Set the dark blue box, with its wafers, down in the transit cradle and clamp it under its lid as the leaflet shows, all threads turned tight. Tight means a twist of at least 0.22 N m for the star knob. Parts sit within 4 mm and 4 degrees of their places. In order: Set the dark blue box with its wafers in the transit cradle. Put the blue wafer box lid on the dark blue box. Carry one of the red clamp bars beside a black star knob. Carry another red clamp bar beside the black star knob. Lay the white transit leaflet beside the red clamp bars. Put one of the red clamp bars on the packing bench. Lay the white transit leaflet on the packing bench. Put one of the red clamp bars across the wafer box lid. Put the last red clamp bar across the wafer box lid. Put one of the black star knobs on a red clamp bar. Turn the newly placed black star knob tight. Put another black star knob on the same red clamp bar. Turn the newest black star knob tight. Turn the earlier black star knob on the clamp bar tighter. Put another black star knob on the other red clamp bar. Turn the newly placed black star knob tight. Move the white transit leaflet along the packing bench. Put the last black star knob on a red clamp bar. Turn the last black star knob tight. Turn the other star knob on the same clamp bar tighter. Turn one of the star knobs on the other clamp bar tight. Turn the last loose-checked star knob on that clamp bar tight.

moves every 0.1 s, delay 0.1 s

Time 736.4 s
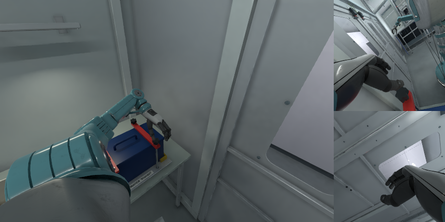C533 R643608187553585498575454548030t515524624i521569625m504569625e547607136 L490618375523594474420533550053t555462619i523392621m504396628e440580337 E557533

Lt490444460i502479485m501464478
Lt488469476i501491491
Lt494490491i499500500m500497497
Lt499508506i494521517m499521515
Lt493523514i491556529m499569519
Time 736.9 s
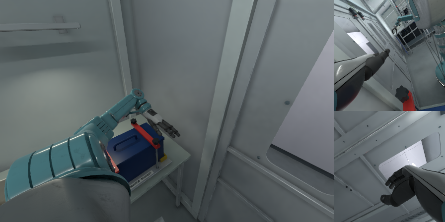C533 R643608187553585498575454548030t515524624i521569625m504569625e547607136 L490618375523594474420533550029t561399574i526360601m504350605e440580337 E557533

Lt481536513i492581523m501599487
Lt469543502i497572507m502582458
Lt471535494i500542497m503540455
Lm501509477
Lt489512497i500502499m501502493
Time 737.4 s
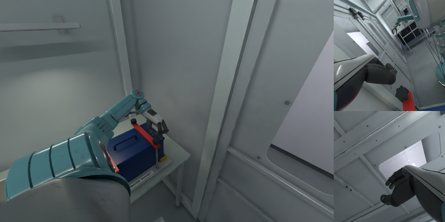C533 R643608187553585498575454548030t515524624i521569625m504569625e547607136 L490618375523594474420533550000t533444586i517450625m506455585e440580337 E557533

Lt494504497i500498501m500500495
L499505500t495501497i500499501
L499513501t499500498
L500519501t499501498
L500520501t498501498
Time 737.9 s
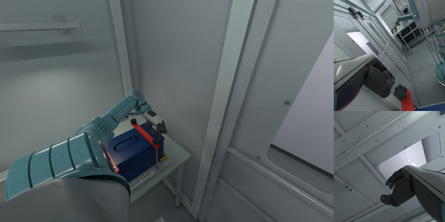C533 R643608187553585498575454548030t515524624i521569625m504569625e547607136 L489620375523594474420533550000t523455583i517452625m506456575e440580337 E557533

L498515501t498500498i500501500
L496507503
L495502502i500499500
L494500499500499500500i500502499
L492500496500497500500i500504499
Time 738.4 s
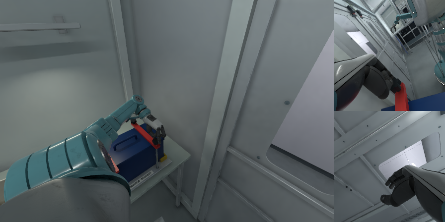C533 R643608187553585498575454548030t515524624i521569625m504569625e546607136 L488626376523594474420533550000t521456580i517449625m506456575e443581337 E557533

L488501494500496501500i500503499
L483501496500495501500i501504499e479499491
L480500502500494500500
L482500509500493500500i501505498
L487500516500492500500i501508498
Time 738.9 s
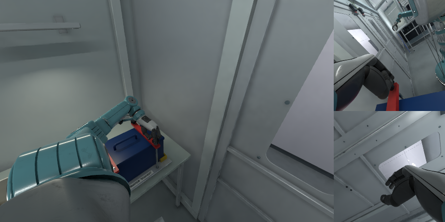C533 R643607187553585498575454548030t515524624i521569625m504569625e547607136 L481626374525594476416533543000t521456580i517447626m506456575e434581333 E557533

L495500521501492500500i501508497
L503500521500493500500
L511500516500493500500i499500500
L516499509500493500500i499498501
L518500501500493500500i499497501
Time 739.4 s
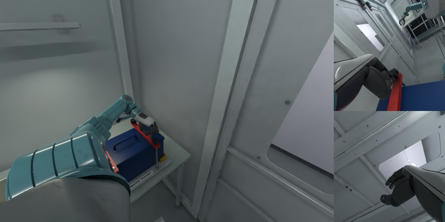C533 R643607187553585498575454548030t515524624i521569625m504569625e547607136 L481626382527594479412533533000t521456580i518456623m506456575e438579336 E557533

L519500494500493500500i499495502
L515500485500494500500
L508500478500494500500i499496502
L499501475499493500500i499496501
L489500478500493499500
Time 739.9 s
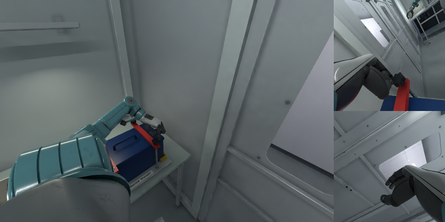C533 R643607187553585498575454548030t515524624i521569625m504569625e546607136 L489626379529594483408533522000t521456580i517450625m506456575e433584329 E557533

L483501486500493499500
L479501494500493500500i500501500
L478500503500493500500i501504499e487497490
L481500511500493500500i501504499
L487500520500492500500
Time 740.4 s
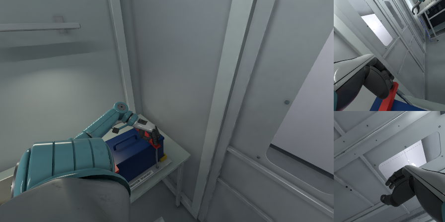C532 R643608188553585498575454548030t515524624i521569625m504569625e546607137 L481626374532594487406533510000t521456580i517446626m506456575e423587319 E557533

L495501526501492500500i500505498
L505501522500493501500
L513499515500493501500i499500500
L517499506500493500500
L519500499501493499500i499499501
